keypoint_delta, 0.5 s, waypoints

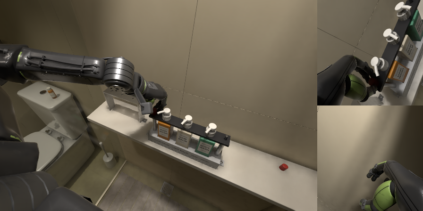R 325 -155 224, 7 96 26, 25 -26 93, 52, tips 15 13 124, 24 81 126, 6 80 125, -10 40 66, -21 39 59. L -16 372 367, -10 98 16, -84 1 -55, 9, tips 14 -33 124, 24 -60 124, 6 -56 124, -10 -43 56, -22 -42 51. Base. Head 25 44. Camera 536, 0 69 72, 100 0 0

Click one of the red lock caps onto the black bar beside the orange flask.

R500500503499500494501500502t500500500i500501500m500500500r500500499l499500500 L501502501506500503490500493t503486496i498506498m499503499r500500500l501501501 B500501500 E499500
